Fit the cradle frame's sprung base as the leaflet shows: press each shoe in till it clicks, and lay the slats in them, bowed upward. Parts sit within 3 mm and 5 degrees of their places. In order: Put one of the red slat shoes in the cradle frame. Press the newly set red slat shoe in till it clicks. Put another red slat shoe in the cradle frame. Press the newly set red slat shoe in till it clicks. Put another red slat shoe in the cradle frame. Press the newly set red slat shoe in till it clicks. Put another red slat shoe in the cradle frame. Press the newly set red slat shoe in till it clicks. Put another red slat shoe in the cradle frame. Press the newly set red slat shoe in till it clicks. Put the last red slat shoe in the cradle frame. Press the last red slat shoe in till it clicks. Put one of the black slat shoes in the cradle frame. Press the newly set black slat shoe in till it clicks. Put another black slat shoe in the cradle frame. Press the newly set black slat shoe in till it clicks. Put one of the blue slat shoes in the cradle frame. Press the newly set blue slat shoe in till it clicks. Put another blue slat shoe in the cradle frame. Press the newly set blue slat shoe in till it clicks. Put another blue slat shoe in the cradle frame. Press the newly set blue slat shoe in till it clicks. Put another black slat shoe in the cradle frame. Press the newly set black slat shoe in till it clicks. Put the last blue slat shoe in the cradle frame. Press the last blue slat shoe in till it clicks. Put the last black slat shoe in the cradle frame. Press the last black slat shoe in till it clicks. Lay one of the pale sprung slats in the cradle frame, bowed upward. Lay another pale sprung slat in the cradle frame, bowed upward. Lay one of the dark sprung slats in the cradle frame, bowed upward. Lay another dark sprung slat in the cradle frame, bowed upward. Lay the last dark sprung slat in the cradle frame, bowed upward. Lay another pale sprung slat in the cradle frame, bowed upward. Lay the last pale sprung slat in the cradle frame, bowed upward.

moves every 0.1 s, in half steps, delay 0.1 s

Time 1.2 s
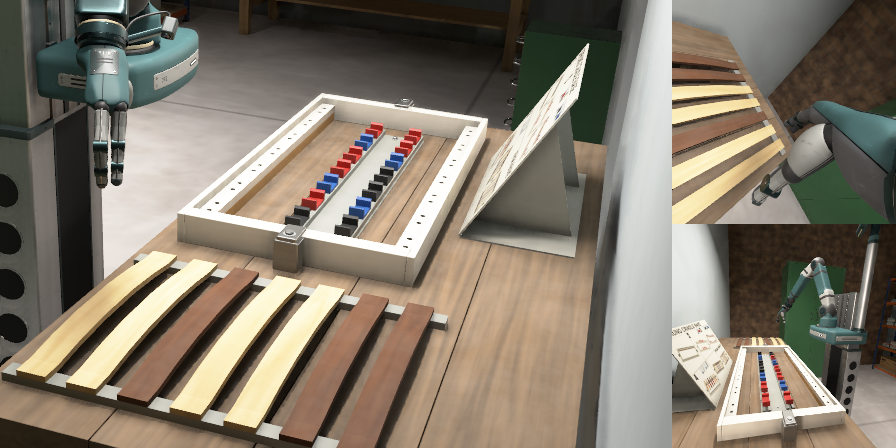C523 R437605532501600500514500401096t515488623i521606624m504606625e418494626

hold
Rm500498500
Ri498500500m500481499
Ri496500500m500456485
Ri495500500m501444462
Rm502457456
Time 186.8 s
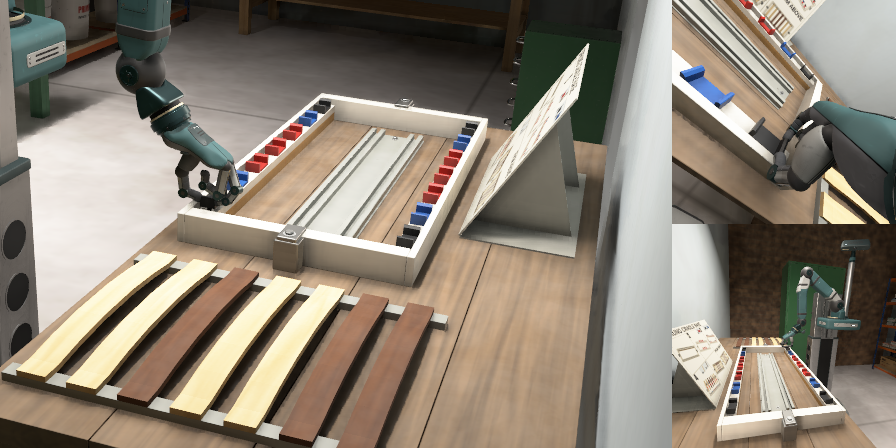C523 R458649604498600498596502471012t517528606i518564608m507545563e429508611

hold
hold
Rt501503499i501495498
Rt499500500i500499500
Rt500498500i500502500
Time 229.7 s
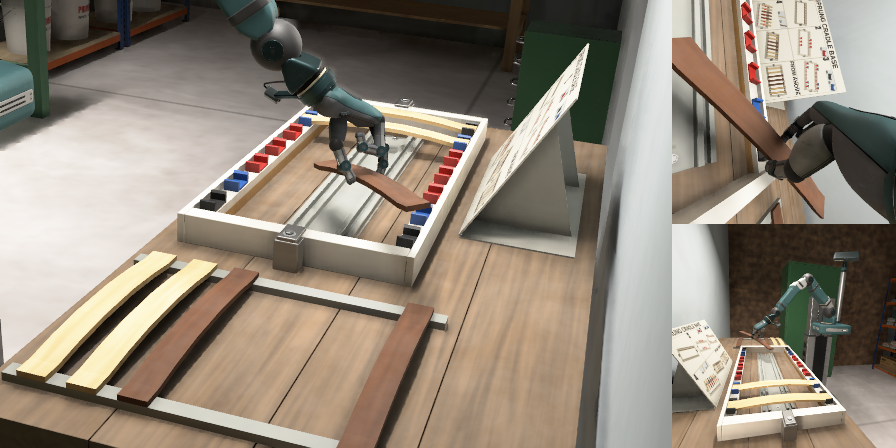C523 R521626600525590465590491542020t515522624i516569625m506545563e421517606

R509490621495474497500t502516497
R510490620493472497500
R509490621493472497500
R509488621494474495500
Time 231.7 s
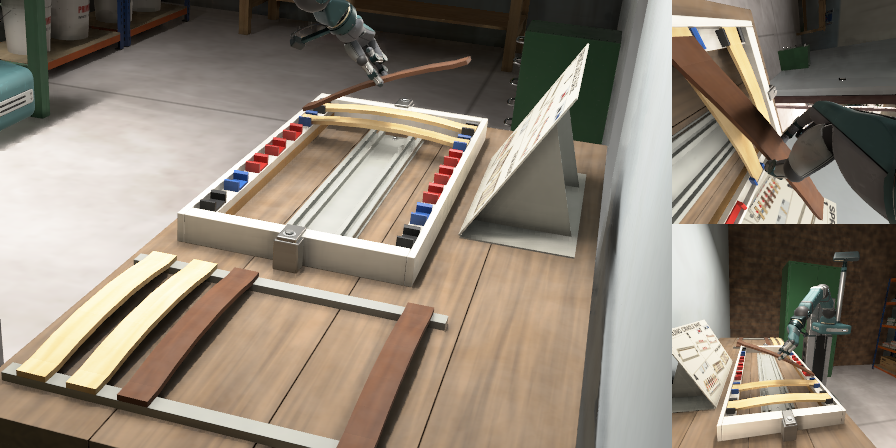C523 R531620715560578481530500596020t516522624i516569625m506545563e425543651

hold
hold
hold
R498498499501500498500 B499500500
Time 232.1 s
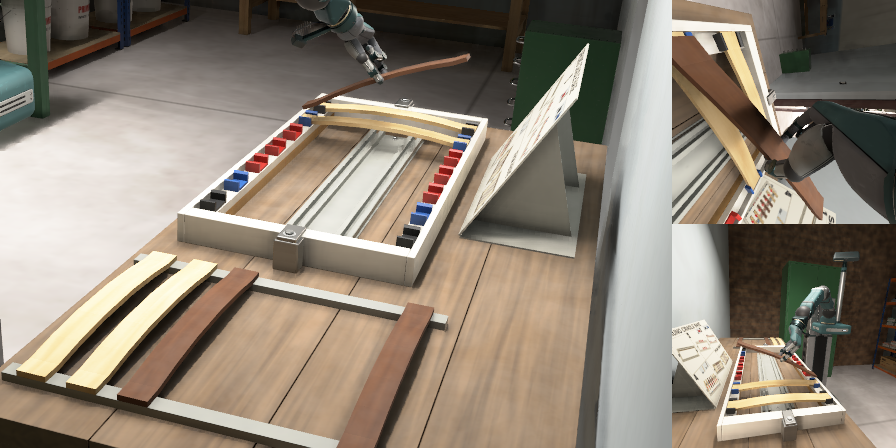C523 R531620716560578482529500596020t516522624i516569625m506545563e425545652

B490500500
B475500500
B460500500
B454500499
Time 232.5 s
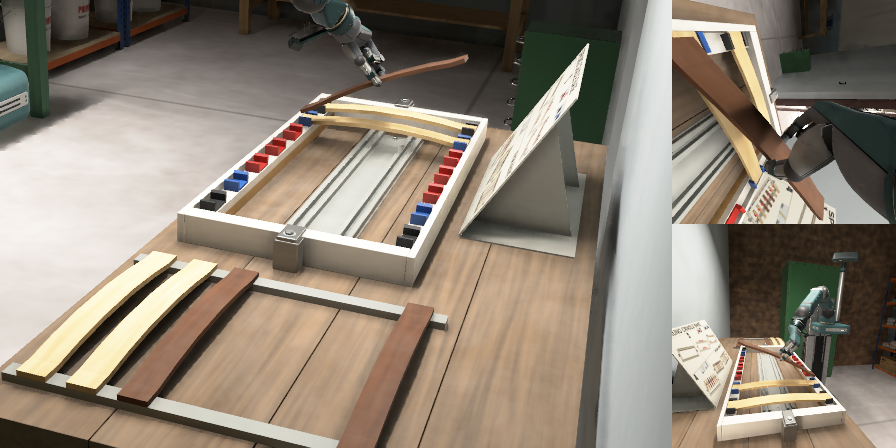C523 R529620708561577482529500596020t516522624i516569625m506545563e423544644

B456500499
B468500499
B484500500
hold
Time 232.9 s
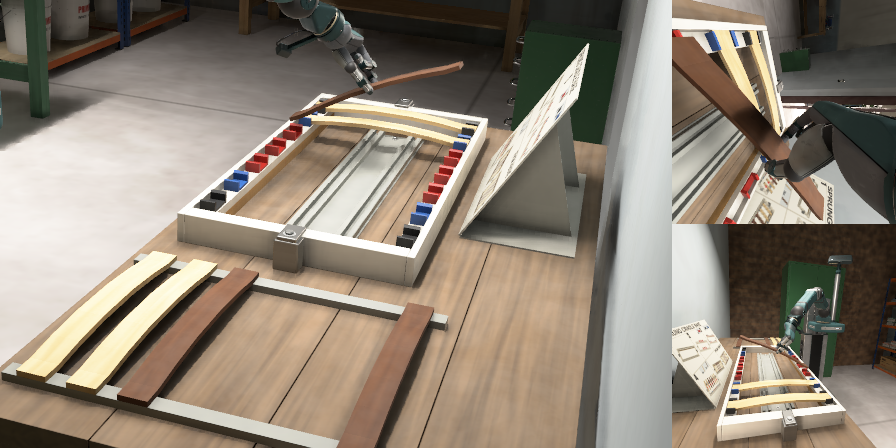C523 R525619694561577482529500596020t516522624i516569625m506545563e419544630

hold
hold
hold
hold
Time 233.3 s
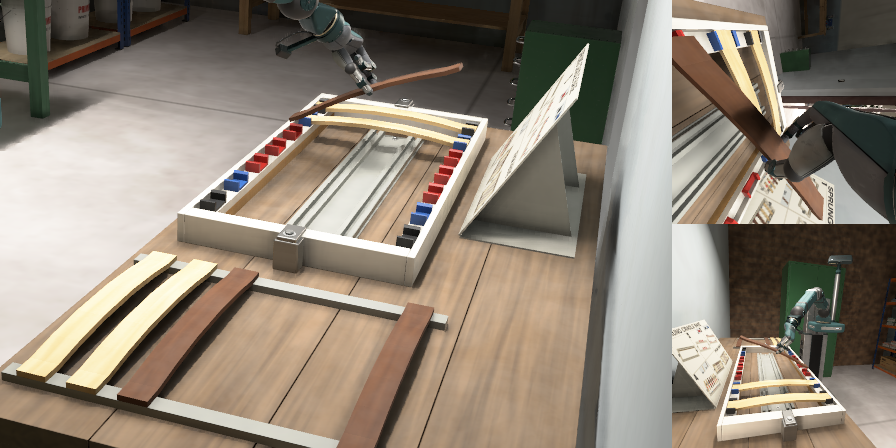C523 R525620694561577482529500596020t516522624i516569625m506545563e419544631

hold
hold
hold
R499508502499500502500
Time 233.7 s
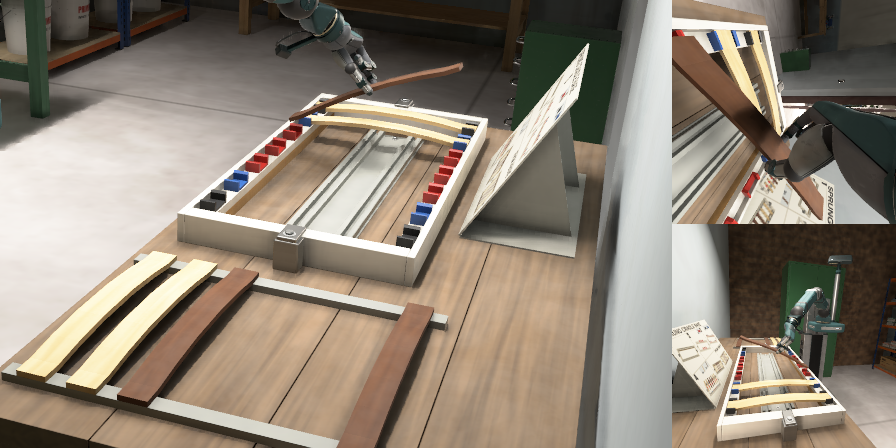C523 R525620695561577482529500596020t516522624i516569625m506545563e419544631

R500518504
R501526503499500502500
R500530500
R500532500
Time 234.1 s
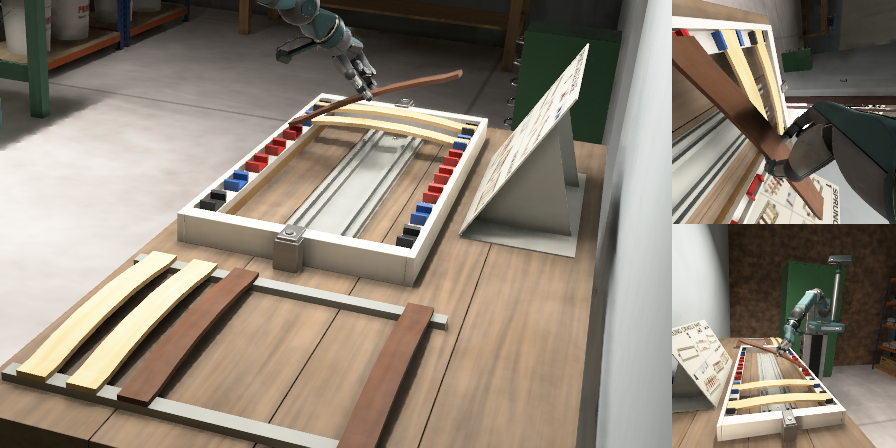C523 R525625695560578481529501596020t516522624i516569625m506545563e420547631

R502534501
R505546498
R508558497
R505564498
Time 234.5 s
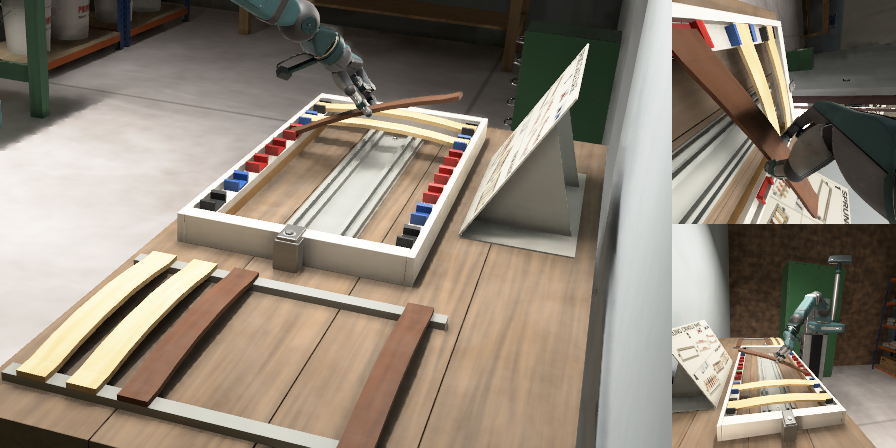C523 R526634695560578481529501596020t516522624i516569625m506545563e422554632

R502560501
R500544500
R498532499
R498522499
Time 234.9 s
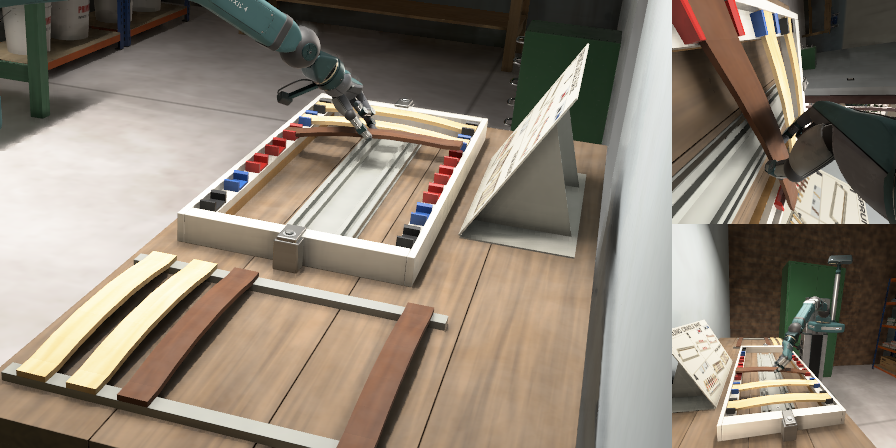C523 R527644695560578481529501596020t516522624i516569625m506545563e423561633

R497516501t502512498i501489498
R497510501t500504499i500496499
Rt500499500i500501500
Rt500497500i500503500
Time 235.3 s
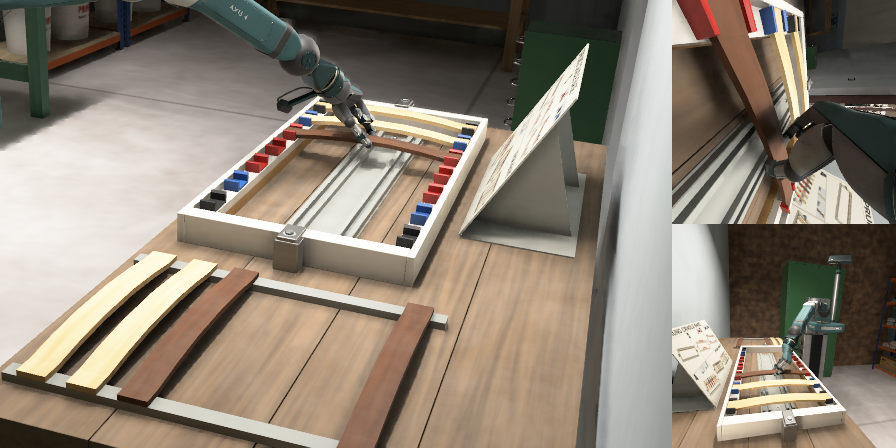C523 R527646695560578481529501596022t515521624i515570625m506545563e423563633

Rt501495500i501505500
Rt501494500i501507500m500499505
Ri500506500m500498507
Rt499498500m500499509
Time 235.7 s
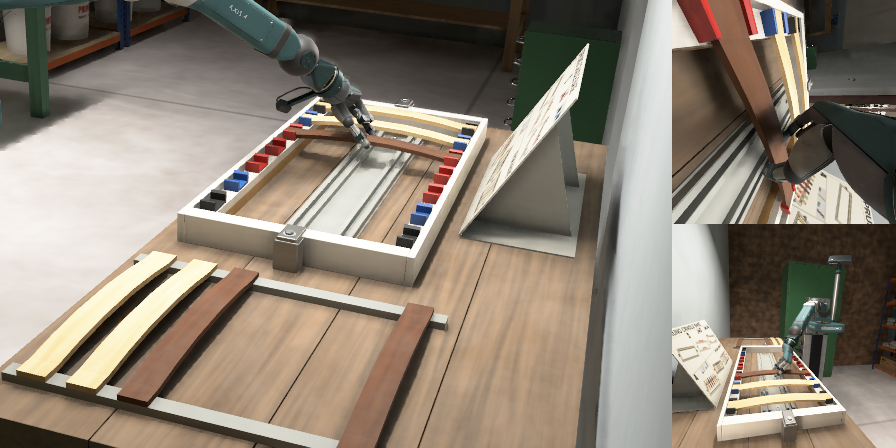C523 R526646695560578481529501596030t516515624i516577625m506543567e423563633

Ri499501500
Rm500501504
Rt500501500
Rm500500502
hold
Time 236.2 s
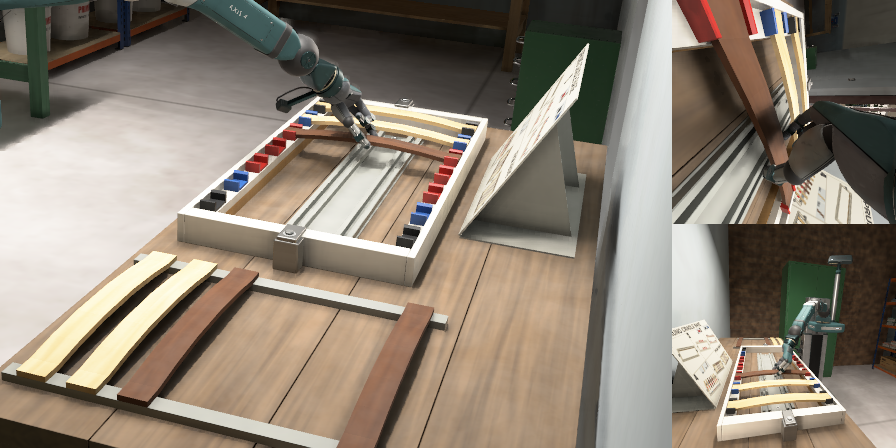C523 R526646695560578481529501596031t515515624i515578625m506543574e423563633

R500496500t500499500i500501500
R500482500
R498466495500500500500
R491456472502504501500
R481458442504510502500
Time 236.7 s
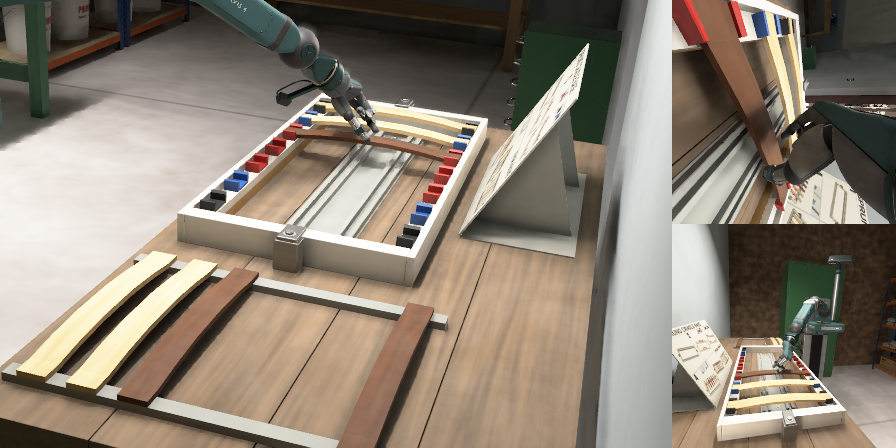C523 R526641693560578481530500595032t515514624i515579625m506543574e423556632

R471472416507514503500
R465490401507518503500
R464502394508520506500
R465502393508520506500
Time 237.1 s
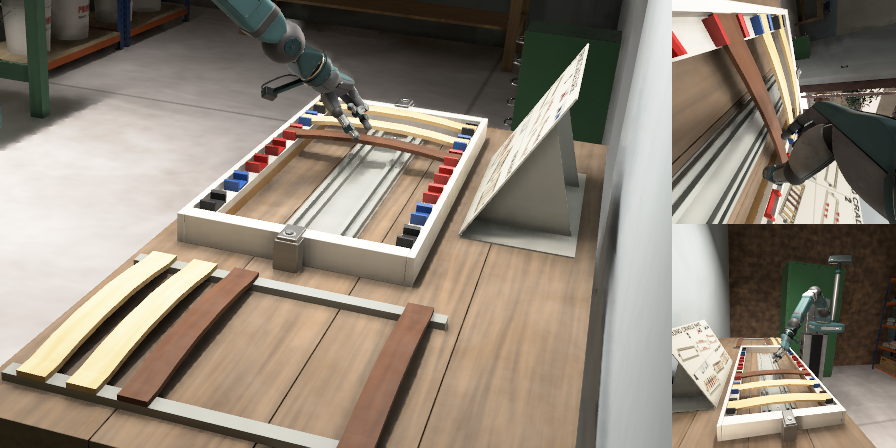C523 R519637674556580479541496591032t515514624i515579625m506543574e420539624

R465500391508520506500
R465502388506522507500
R465502391507522508500
R465502391508522506500
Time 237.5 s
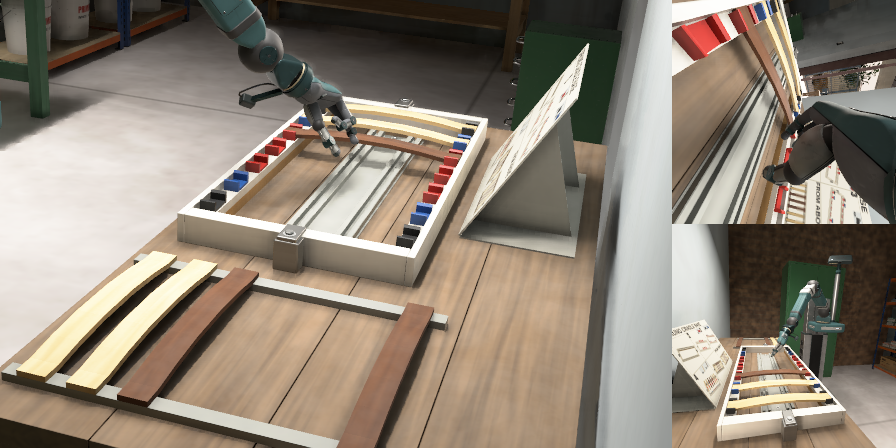C523 R511638652549584476554493584032t515514624i515579625m506543574e418528615

R466502389506524505500
R466502389506524505500
R466502389507524508500
R466500389507526508500
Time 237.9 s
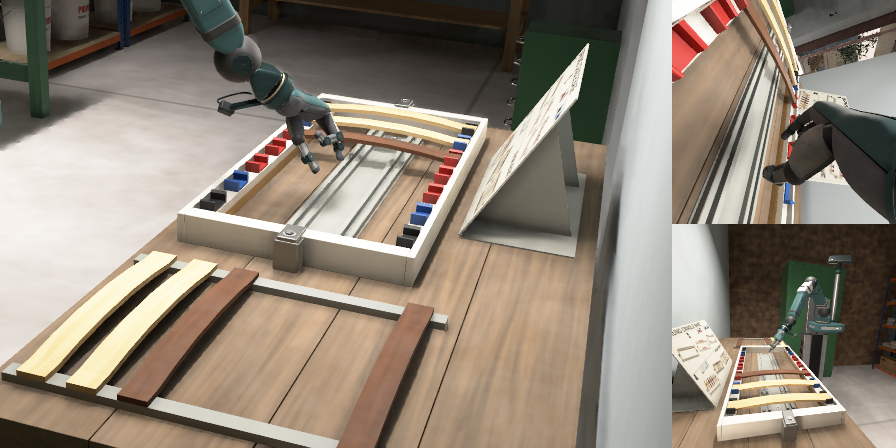C523 R504638630542587473567491573032t515514624i515579625m506543574e416521606

R466500389508526506500
R465502388506526505500
R466502389506528505500
R466500389508528506500
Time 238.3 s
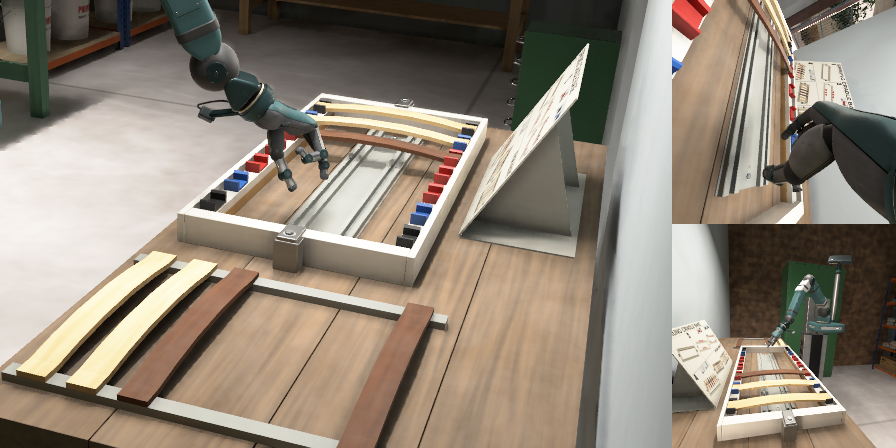C523 R496638608533590471580490559032t515514624i515579625m506543574e413516597

R466500389508530506500
R465500388506530505500
R465500388506530507500
R465500388506530505500
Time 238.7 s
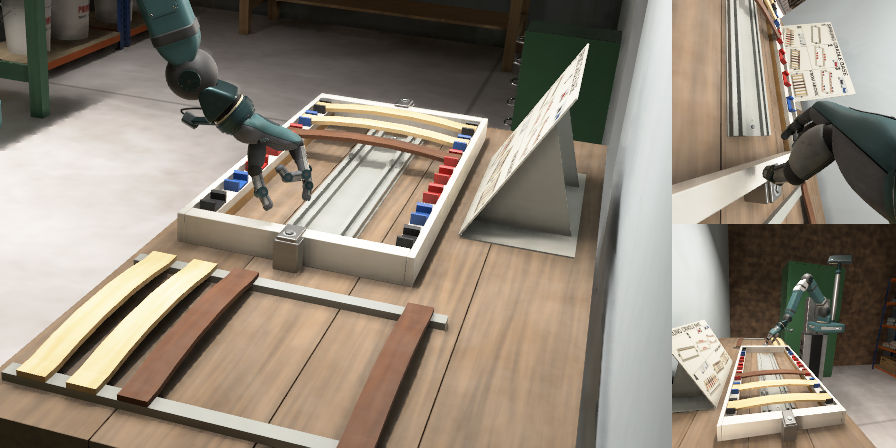C523 R488638587523593470591490540032t515514624i515579625m506543574e411513587

R465502388506532505500
R465506388508532506500
R465508388508532506500
R465514388506532505500
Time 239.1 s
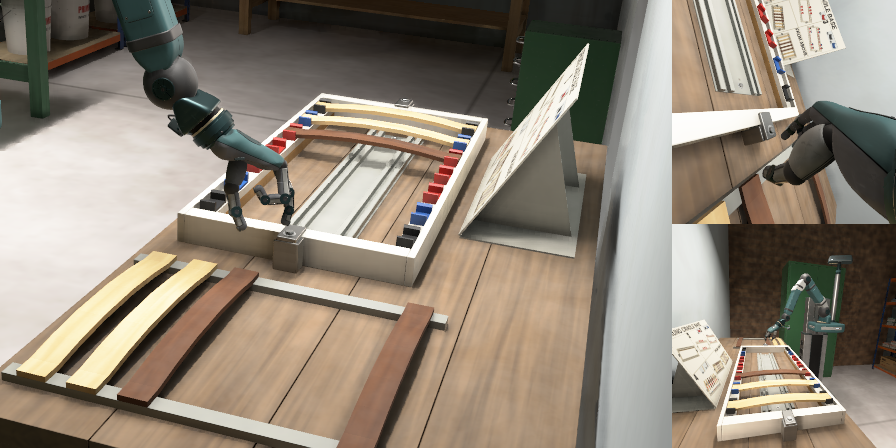C523 R481639565513595472598492518032t515514624i515579625m506543574e408511577

R465516388506532505500
R463518387506532505500
R463516387506532505500
R463516387506532505500
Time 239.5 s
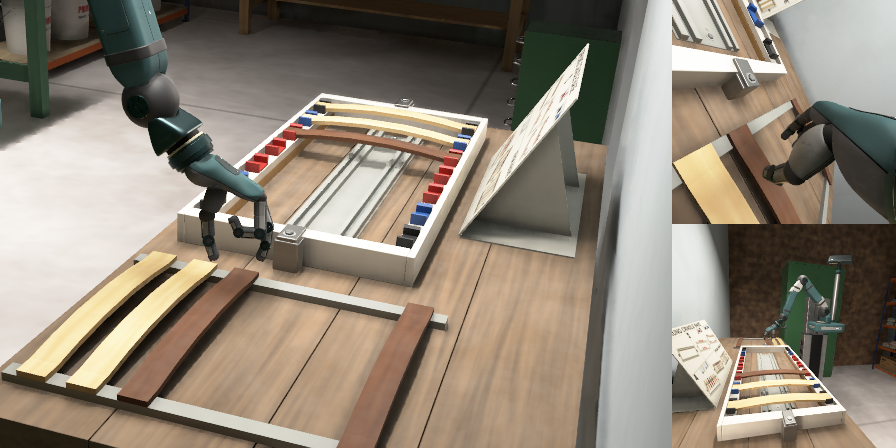C523 R473643543503597475600495495032t515514624i515579625m506543574e407513567

R464516390506532505500
R467514398507530503500
R472510418505524503500
R480508444503514504500
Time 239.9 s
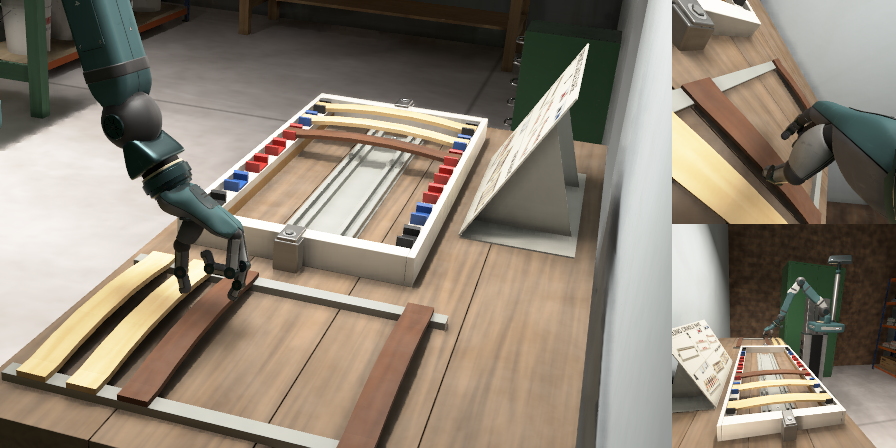C523 R467646524496598481597499474032t515514624i515579625m506543574e406515557

R489504468501508503500
hold
hold
hold
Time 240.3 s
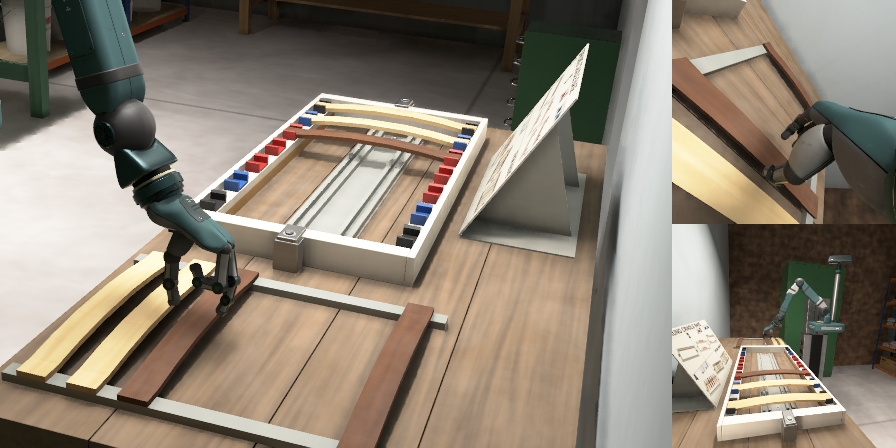C523 R466647520494598482596500471032t515514624i515579625m506543574e405516555

R500512500
R500524500
R500530500
R500526500t500505500i500495500
R498518499498500499500
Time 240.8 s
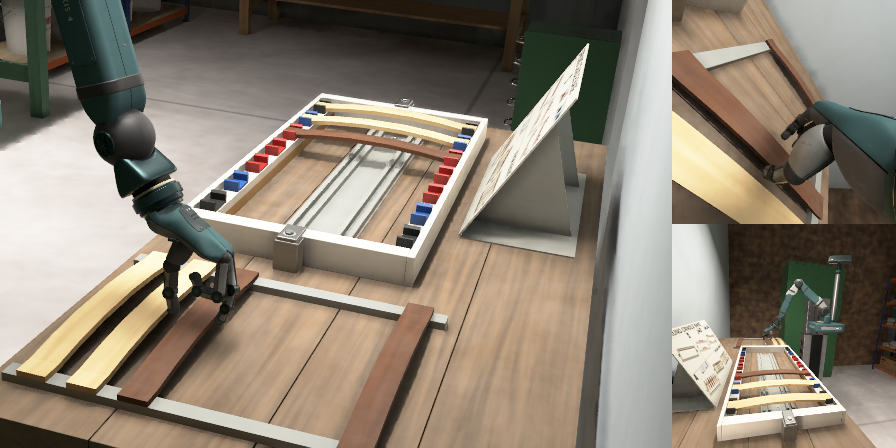C523 R466651520494598482596500471032t515514624i515579625m506543574e408519553

R500510500t500505500i500495500
Rt500504500i500495500
Rt500504500i500495500
Rt500504500i500495500
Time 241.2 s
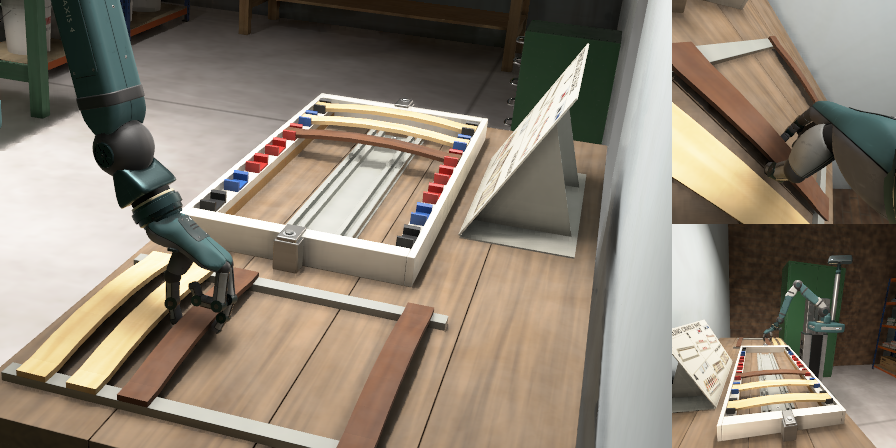C523 R466653520495598481596500471023t515520624i515573625m506543574e409520553

Rt500499500i500498500
Rt501505499i501495499m500500499
Rt501511498i501489498m500500497
R500498500t501517496i502485496
R500480500m500500497
R499460502500500500500t501517496i502484496m500500497
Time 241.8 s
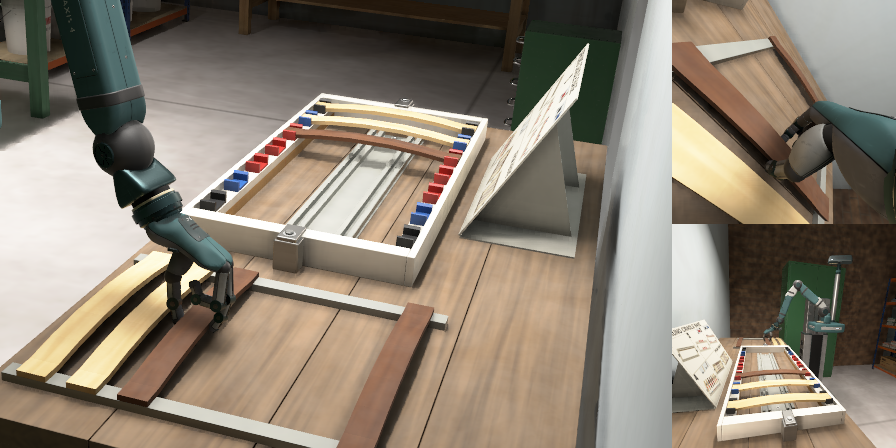C523 R466653520495598481596500471020t515522624i515570625m506543572e408519553

R501434507500498500500m500500497
R505422518500496500500t501516497m500500497
R516434550496486498500m500500497
R527456584493476497500
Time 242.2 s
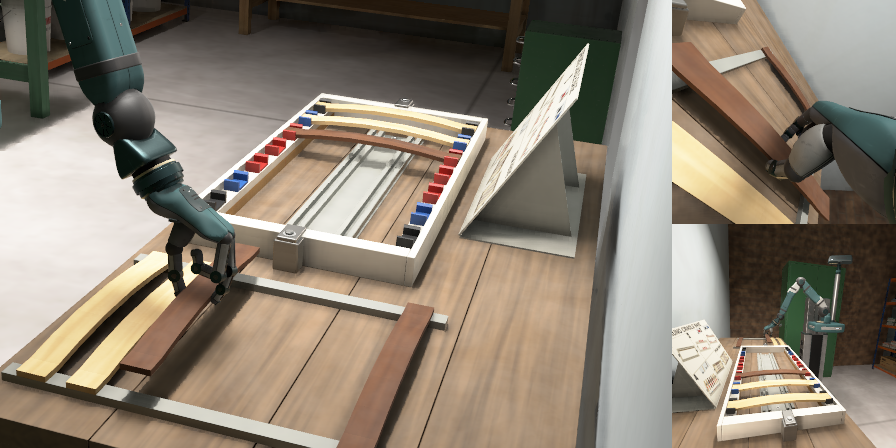C523 R466639522496598481596499473019t515522624i515570625m507543568e401510560

R534472607491468496500m500500497
R535478612491468496500
R537480613493466497500
R536482615493466497500m500501498
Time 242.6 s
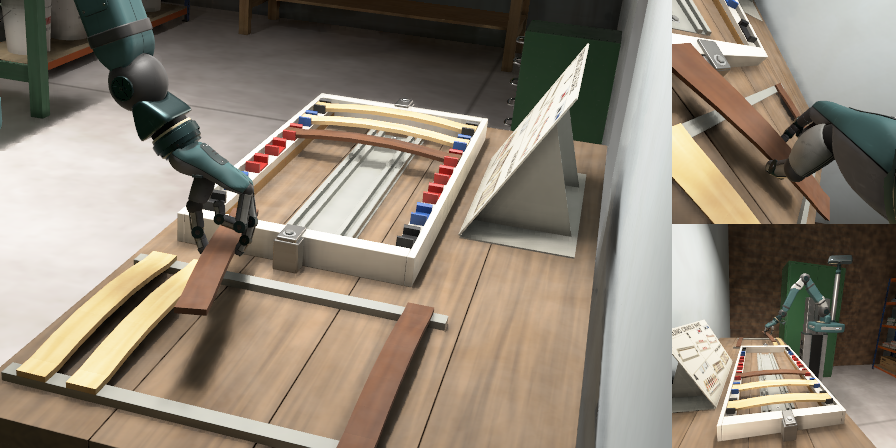C523 R473633543504597474600495495019t515522624i515570625m507544565e401506570

R539482618492466494500
R537484617492466494500
R537484617494466495500
R537486617494468495500
